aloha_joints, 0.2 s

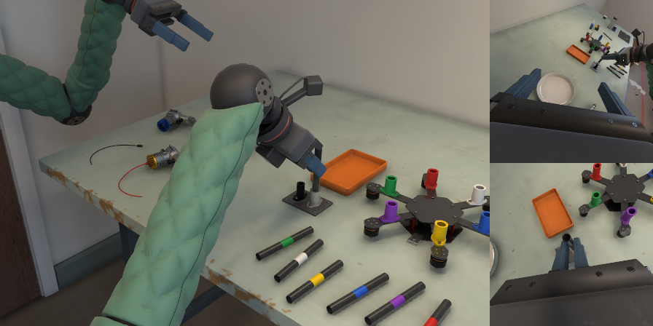R joints 56 20 -49 107 -140 86 28, 832 66 80, 56 37 -74, 56 -83 0, 11. L joints 18 50 10 143 -121 83 29, 610 349 213, 82 -32 -48, -30 -95 11, 110. Torso joints 508. Camera 741 -715 511, -3 88 -48, 100 3 -1
[0.314, 0.876, 0.182, 2.493, -2.119, 1.441, 0.500, 1.00, 0.972, 0.343, -0.854, 1.871, -2.439, 1.496, 0.485, 0.10, 0.508]

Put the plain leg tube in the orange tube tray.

[0.314, 0.876, 0.182, 2.493, -2.119, 1.441, 0.500, 1.00, 0.974, 0.342, -0.853, 1.871, -2.438, 1.497, 0.485, 0.00, 0.509]
